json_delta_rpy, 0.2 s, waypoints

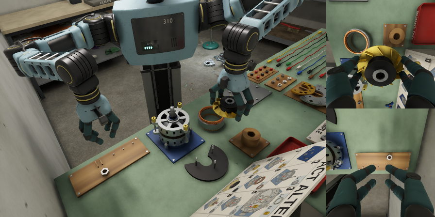R 475 -215 171, 0 0 -100, 49 -87 0, 20, tips 18 -18 131, 19 18 131, -19 18 131, -19 -18 131. L 434 176 169, 0 -1 -100, 87 49 0, 85, tips 19 50 131, 19 -51 132, -19 -51 132, -19 50 132. Base. Camera 917 -51 611, -76 3 -65, 11 99 -9

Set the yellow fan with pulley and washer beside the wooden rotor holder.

{"right": {"position": {"x": -24.9, "y": 35.2, "z": 3.0}, "rotation": {"roll": 0.0, "pitch": 0.1, "yaw": -10.0}, "thumb": {"thumb_x": 0.0, "thumb_y": -0.2, "thumb_z": 0.1}, "index": {"index_x": 0.0, "index_y": 0.7, "index_z": 0.0}, "middle": {"middle_x": 0.0, "middle_y": 0.5, "middle_z": -0.1}, "ring": {"ring_x": 0.0, "ring_y": -0.1, "ring_z": -0.2}}, "left": {"position": {"x": 14.7, "y": 53.7, "z": -23.0}, "rotation": {"roll": 0.5, "pitch": -0.1, "yaw": 0.0}, "grip": 0.62, "thumb": {"thumb_x": -0.3, "thumb_y": -10.5, "thumb_z": 0.3}, "index": {"index_x": 0.0, "index_y": 16.3, "index_z": 0.9}, "middle": {"middle_x": 0.0, "middle_y": 16.2, "middle_z": 0.8}, "ring": {"ring_x": 0.0, "ring_y": -16.8, "ring_z": 0.0}}, "base": {"forward": -0.3, "left": 0.0, "turn_left": 0.0}}
